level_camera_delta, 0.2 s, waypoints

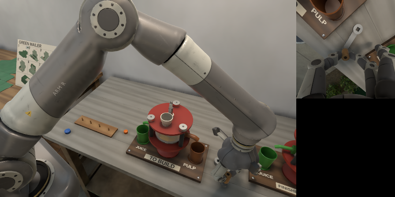R 261 591 318, 4 100 2, 92 -4 39, 17, tips 0 -22 175, 30 95 176, 0 18 177, -30 95 176. Base. Camera 658, -2 61 79, 100 3 0

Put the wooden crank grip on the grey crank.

R499505501500500500485t500512495i500500500m500480492r500500500 B500500500
